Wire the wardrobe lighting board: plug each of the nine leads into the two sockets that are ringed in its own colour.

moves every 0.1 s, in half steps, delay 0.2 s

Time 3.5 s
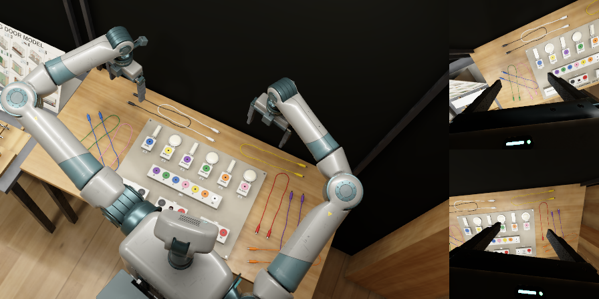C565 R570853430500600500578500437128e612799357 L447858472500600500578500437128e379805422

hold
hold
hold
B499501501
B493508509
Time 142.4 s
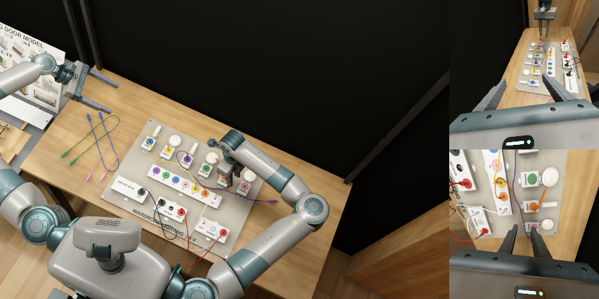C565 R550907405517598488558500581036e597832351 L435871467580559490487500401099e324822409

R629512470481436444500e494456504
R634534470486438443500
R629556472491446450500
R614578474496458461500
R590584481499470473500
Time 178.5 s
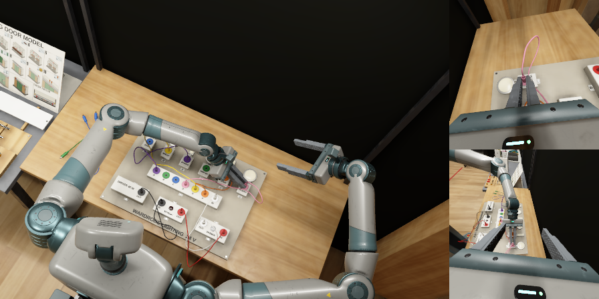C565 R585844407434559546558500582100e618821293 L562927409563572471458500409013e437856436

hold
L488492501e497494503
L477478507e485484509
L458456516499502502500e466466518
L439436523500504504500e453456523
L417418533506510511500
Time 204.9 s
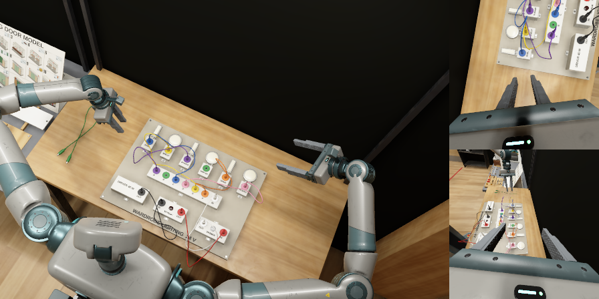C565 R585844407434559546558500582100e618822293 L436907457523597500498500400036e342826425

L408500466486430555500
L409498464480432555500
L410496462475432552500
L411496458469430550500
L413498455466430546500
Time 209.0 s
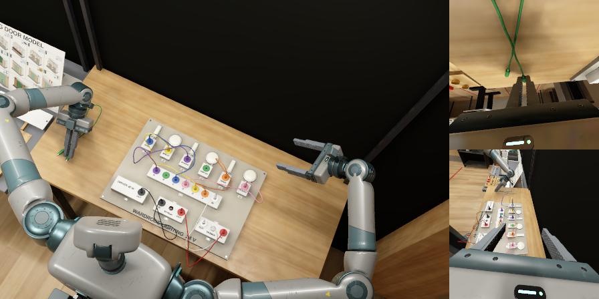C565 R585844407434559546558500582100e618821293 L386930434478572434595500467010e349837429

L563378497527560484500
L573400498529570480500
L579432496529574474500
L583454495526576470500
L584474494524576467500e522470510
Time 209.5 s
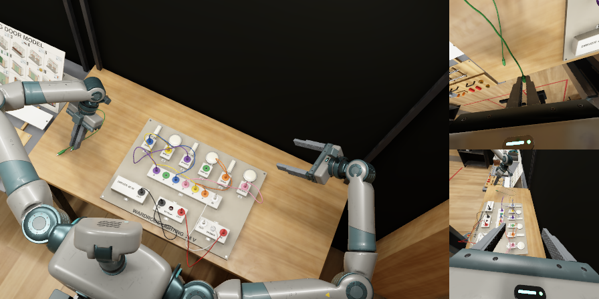C565 R585844407434559546558500582100e618821293 L398905434465585460575500434010e347823428

L588484493521576463500
L589492492517576462500
L590496490512576457500
L592498486508576458500
L592496484504576456500
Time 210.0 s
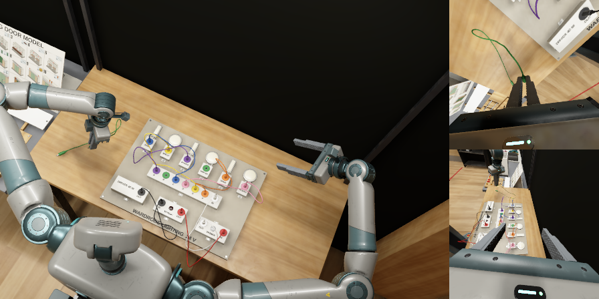C565 R585844407434559546557500582100e618821293 L416901433474596492530500405010e350818429

L594496481499576458500
L593496478495576458500
L594494476488576458500e499512502
L592494475486576459500
L591492473480576461500
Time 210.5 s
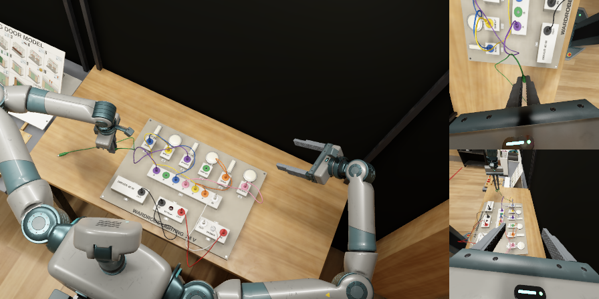C565 R585843407434559546558500582100e618821293 L436900430502600499475500403010e350820429

L587492471478576462500
L586490468473576466500
L584490468471576467500
L583490467467576472500
L581494466465576476500
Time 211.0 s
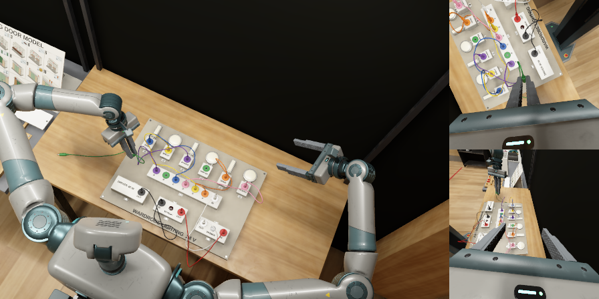C565 R585843407434559547558500582100e618821293 L454899424522595476428499430010e354824432

L579500465462576481500e630546547
L578510467462574483500e651554543
L579536474462570487500e665564536
L579566480466564492500e677580524
L568598491476548496500e655586510
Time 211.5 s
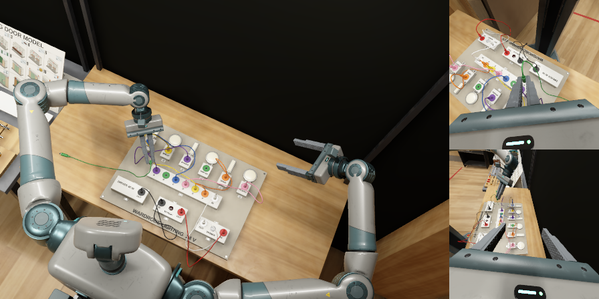C565 R585843407434559546558500582100e618821293 L471899418513581442403499477010e376833441

L552610501486530498500e623584498
L533602510494514499500e585570492
L516580514498506499500e554550491
L504546511
L499522506
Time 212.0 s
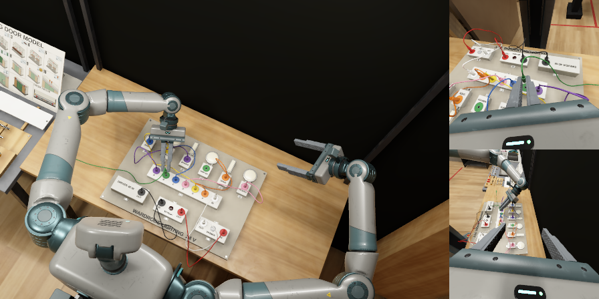C565 R585844407434559547558500582100e618821292 L484918417496570429400500505010e404849443

hold
hold
hold
hold
hold
hold
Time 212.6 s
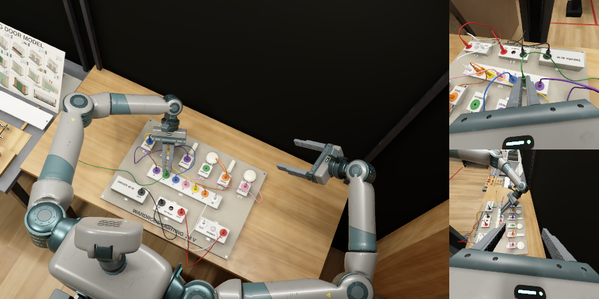C565 R585844407434559547558500582100e618821292 L484923418496571429400500505010e407852442

L496498498
L495498498
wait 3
L497506501498500499500
L496516500497500501500
L496526500
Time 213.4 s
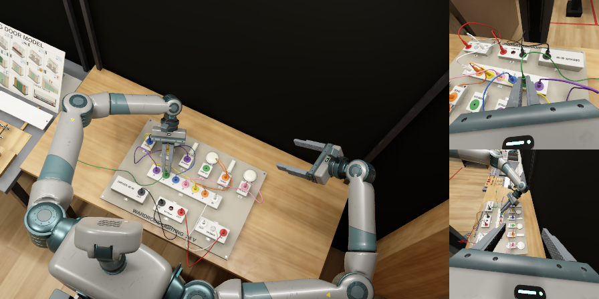C565 R585844407434559547558500582100e618821292 L484923418496571429400500505010e407852442

L496528500
L498528499
L497530501
L497530501
L497520501
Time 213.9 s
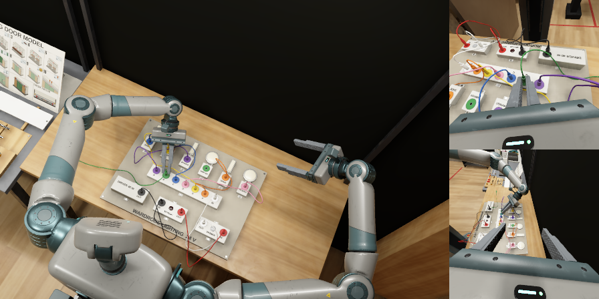C565 R585843407434559547558500582100e618821292 L484926419496569427400500506010e408855442

L496510498
L496498498
L496496498
hold
hold
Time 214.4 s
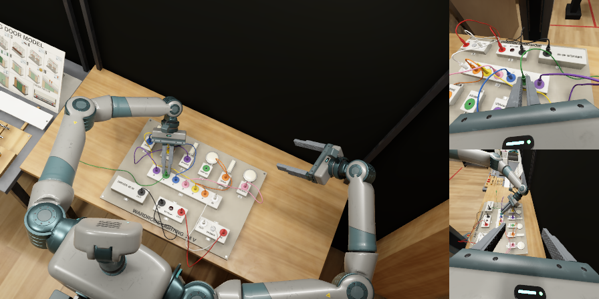C565 R585844407434559546558500582100e618821293 L484927418496569428400500506010e409856441

hold
hold
hold
L498496499498500499516
hold
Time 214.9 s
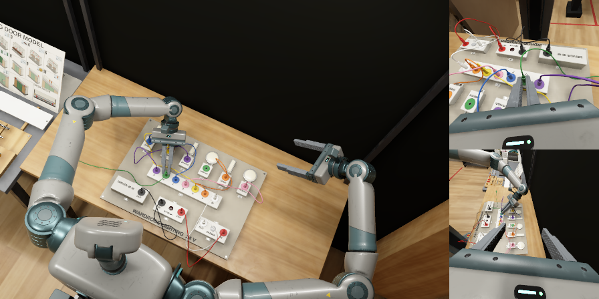C565 R585844407434559547558500582100e618821292 L484927418496570429400500505010e408855442

hold
hold
L498492505
L498478519e512484503
L496456538503498499500e504466506
L492434553507494499500
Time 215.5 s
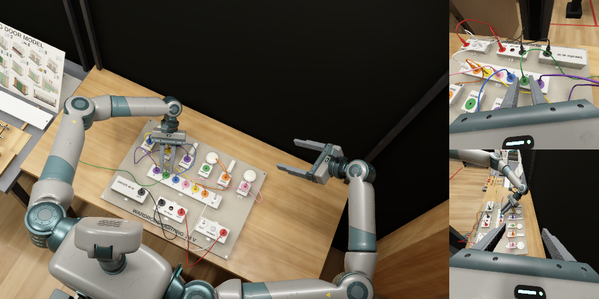C565 R585844407434559547558500582100e618821292 L484926419496569428400500505026e408856442

L473416556520486500500
L448408547536472503500
L420418532550460505510e351400500
L396442522560450507500e328398487
L381468517563446511500
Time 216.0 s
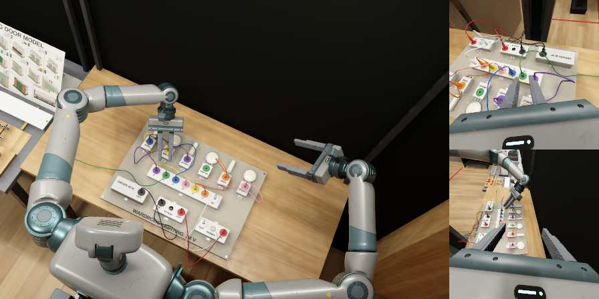C565 R585844407434559546558500582100e618821292 L481914428501576434400500498026e401845444

L372488517563446517500
L367496518560446522500
L363500518559446529500
L359500516558444532500e423462466
L356498515555444538500e448466475
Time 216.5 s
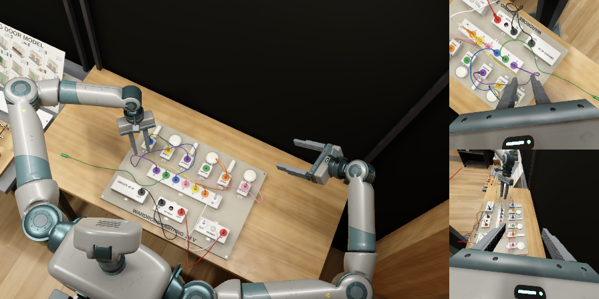C565 R585843407434559547558500582100e618821292 L457906433509597476407500462036e367827438

L351496515553444543500e472474485
L349496514549444548500e494482495
L347496513544444553500
L343500509541444555500
L340514505536446557500
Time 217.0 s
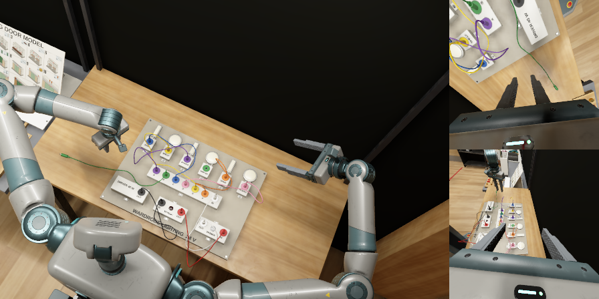C565 R585843407434559546557500582100e618821293 L428907436486598515430500429036e355821432

L337534502529450557500
L348558498522458549500e504548506
L366580497515468540500e497554503
L394584497510480526500
L425574497506488516500
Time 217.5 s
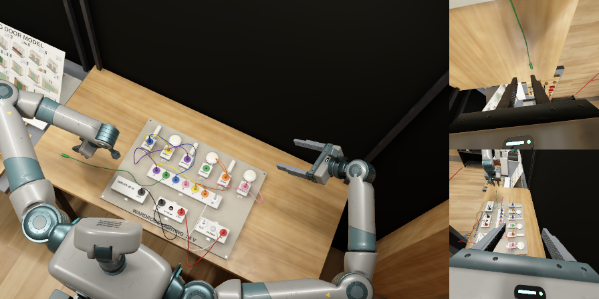C565 R585844407434559547558500582100e618821293 L396911438445580524460500408036e355825433

L455550498502494510500
L477526498
hold
hold
hold
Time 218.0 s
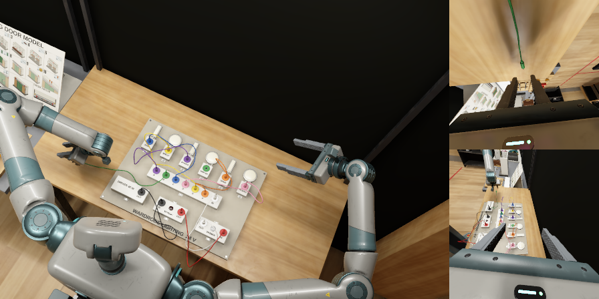C565 R585843407434559546558500582100e618821293 L381925438432571521470500405036e354833432

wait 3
L501500498
hold
hold
L501498498
hold
hold
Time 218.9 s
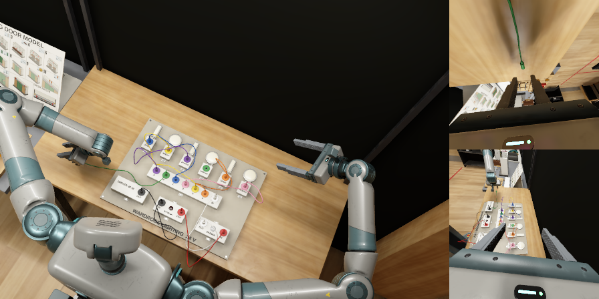C565 R585844407434559546558500582100e618821293 L381925438432570521470500405036e354834432

L499518497501500498489
L499538497
L497556497
L498556499
L498548499
L498534499
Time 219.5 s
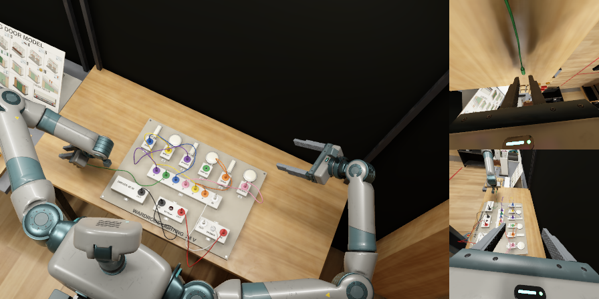C565 R585844407434559547558500582100e618821293 L381931438433571521470500405025e355836433

L498520499
L499508497501500498475
hold
hold
hold
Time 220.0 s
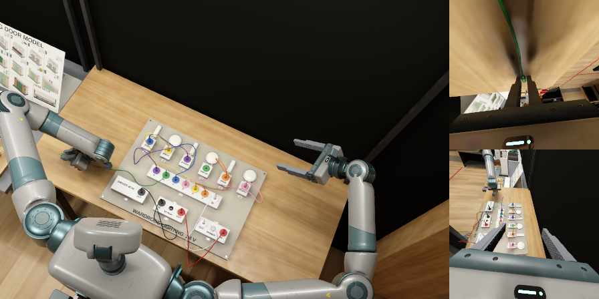C565 R585843407434559547557500582100e618821293 L381936437433571522470500405011e357840434

L499500502
L499484502
L502458501
Re499500506 L512418497500500496500e483450495
Re499498506 L527382494497498492500e481430494
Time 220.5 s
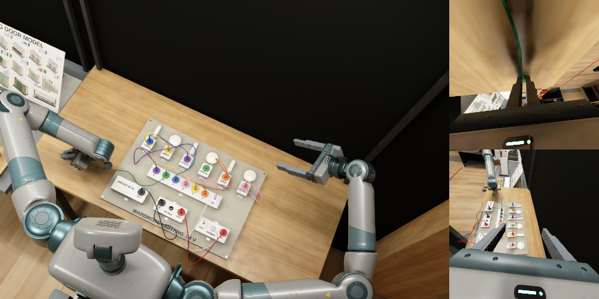C565 R585844407434559546558500582100e618821293 L381935438433571522470500405010e357840433

L545358492495496487500e482414492
L561348492493494482500
L583352491492492474500
L602364488490490469500
L631392486489488460500
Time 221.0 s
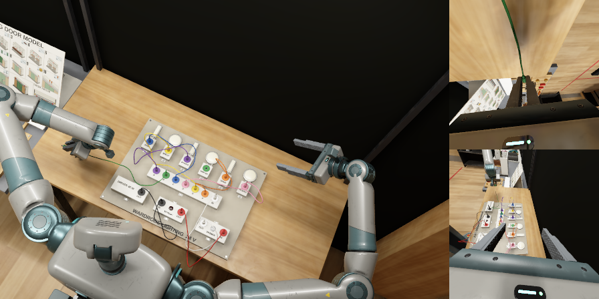C565 R585843407434559546558500582100e618821293 L389911437439577519471501404010e352827431

L656424484487486450500e544450513
L677460485488486444500e550470520
L688484485488484438500e552488521
L695498486489484436500e547508523
L695502486490484434500e543516521
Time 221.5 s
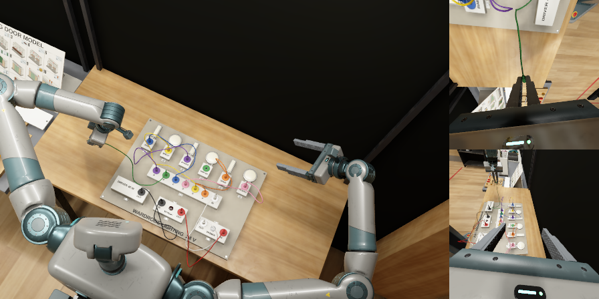C565 R585844407434559546558500582100e618821293 L418893434465593508480500402010e357814432

L696502487491484432500
L696500487493484433500
L698498487495484432500
L697496489497484433500e548544521
L697494491497484433500
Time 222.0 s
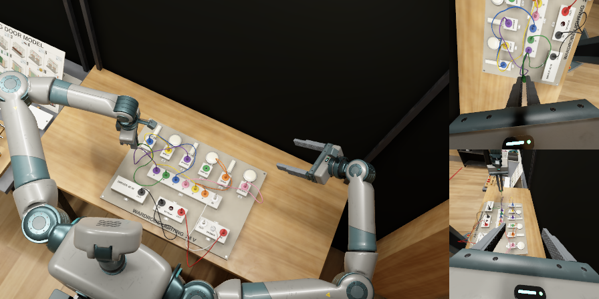C565 R585843407434559546558500582100e618821293 L458893432508600499492500400010e367817437

L697494491499484434500
L693502490499484434500
L685518488502484435500
L660558486503486444500
L628596483502490457500
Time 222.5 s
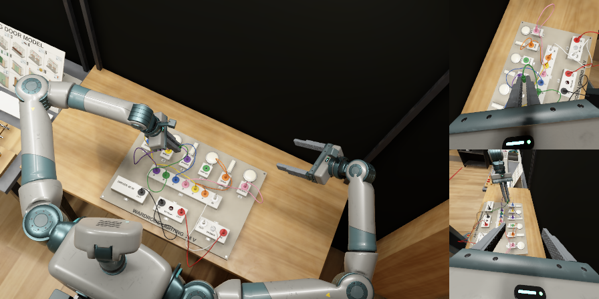C565 R585844407434559547558500582100e618821293 L498893430550586502503500400010e379827441

L591628482502494470500e552640490
L560636483502496481500e540628483
L534622489
L515596496
L504558500
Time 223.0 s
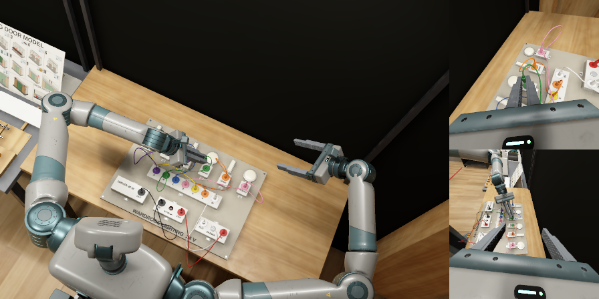C565 R585844407434559546558500582100e618821292 L521913427570571506509500400010e391852442

hold
L498508499
hold
hold
hold
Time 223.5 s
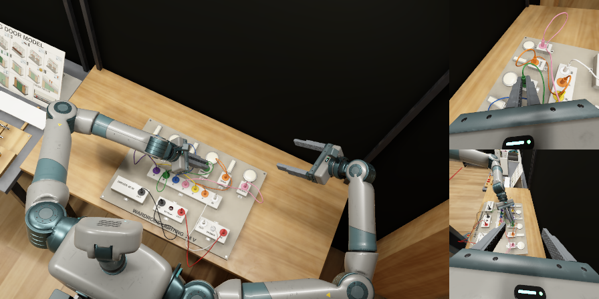C565 R585844407434559547558500582100e618821292 L523923427570571506509500400010e393861440

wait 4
L496506498500500496500
L495516498501500492500
L495526498
L495528498
L496528500
L496532500
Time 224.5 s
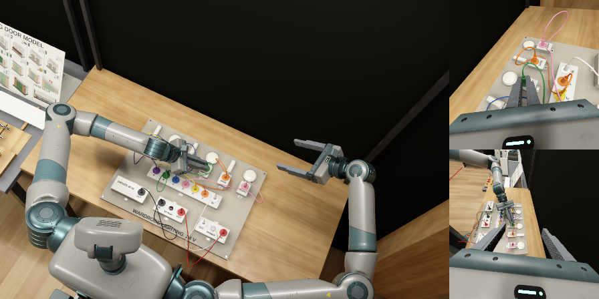C565 R585844407434559547558500582100e618821292 L523925427572569507509500400010e391865438

L496530500
hold
L496512498
L496498498
L496496498
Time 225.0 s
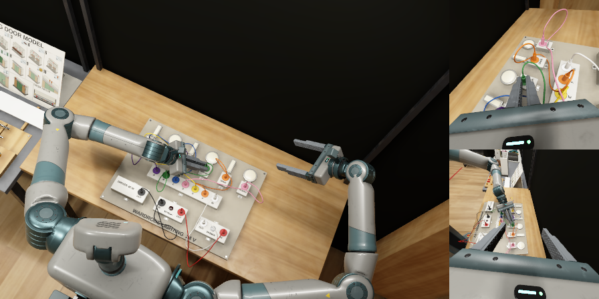C565 R585843407434559547558500582100e618821293 L523927427574566507509500400010e390868437

hold
L496494498
hold
hold
hold
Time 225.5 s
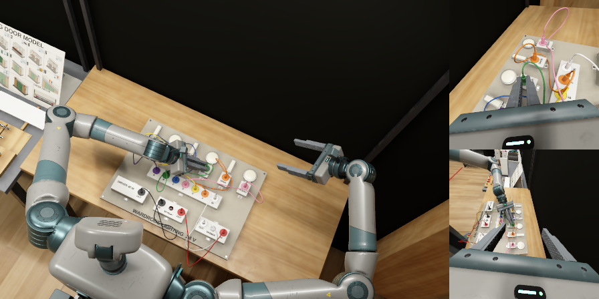C565 R585844407434559546558500582100e618821292 L523927427573568507509500400010e391867438

L496494498500500500516
hold
hold
hold
L492494499
L479482497
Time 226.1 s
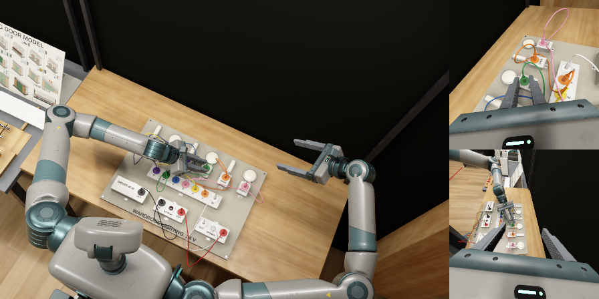C565 R585843407434559547557500582100e618821292 L522927427573568507509500400026e391866438

L462460496
L446434493e451454507
L443406494e449432510
L454378495e459412514
L456366506499502497540e451400511
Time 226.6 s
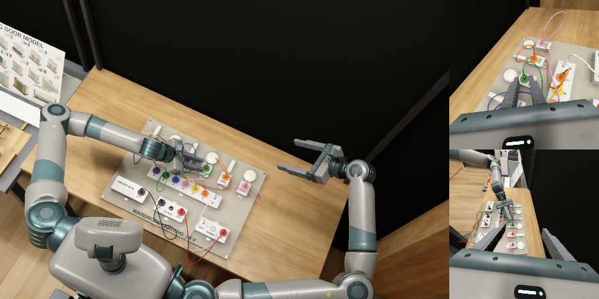C565 R585844407434559546558500582100e618821292 L518922427573568507509500400026e386863438

L439368523499504497540
L411390543500508496540
L385414556500510496533
L369436564501512494500
L362448568501510494500
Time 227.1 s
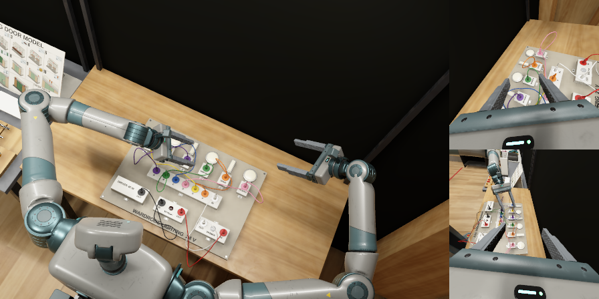C565 R585844407434559547558500582100e618821292 L506897429573568506508500400081e373844439

L362452570499510493500
L364452569499510493500
L364452569499512493500
L362452568501512494500
L361452567501512494500
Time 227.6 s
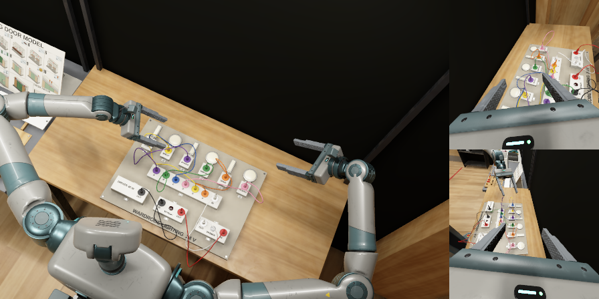C565 R585843407434559547558500582100e618821292 L479886444577564500501500400100e344834426

L361452567501512494500e436498443
L367454563501512494500e452494455
L377456561501512494500e465494465
L394462551501510494500e477496477
L419470540e488496488
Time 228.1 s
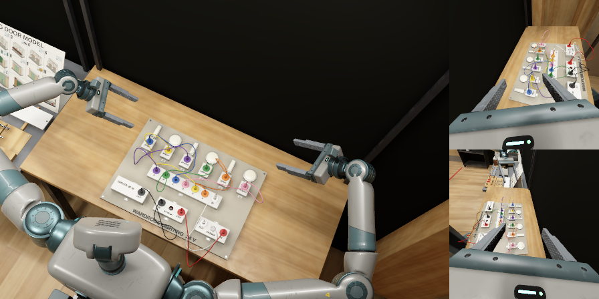C565 R585843407434559547558500582100e618821293 L450876458579561494493500400100e327834413

L447482525499504497500
L473488512
hold
hold
L499498497
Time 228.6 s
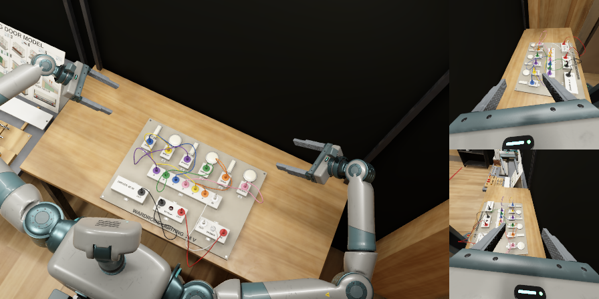C565 R585844407434559546558500582100e618821293 L434871467581558490488500401100e324833409

hold
hold
hold
L502500496
hold
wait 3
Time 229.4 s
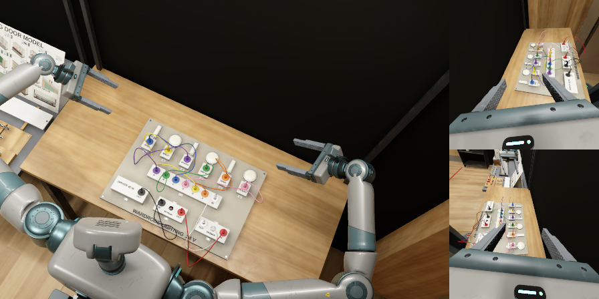C565 R585843407434559546558500582100e618821293 L434871467581558490488500401100e324833409

hold
hold
hold
hold
hold
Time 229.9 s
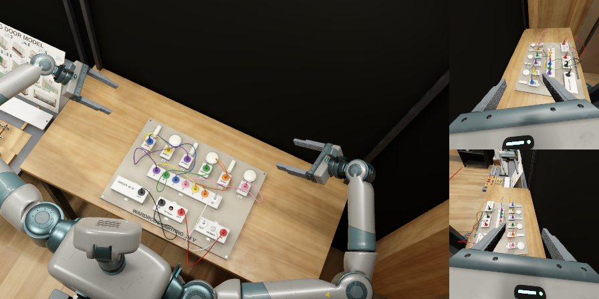C565 R585843407434559546558500582100e618821293 L434871467581558490488500401100e324833409

hold
hold
hold
hold
hold
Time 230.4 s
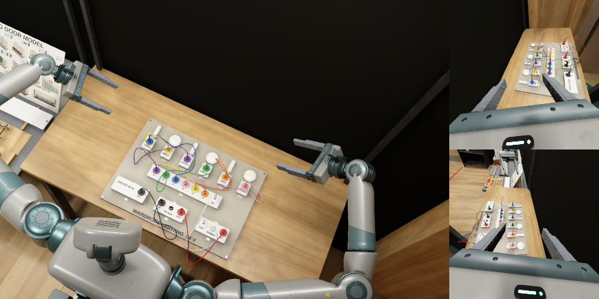C565 R585843407434559546558500582100e618821293 L434871467581558490488500401100e324833409

done
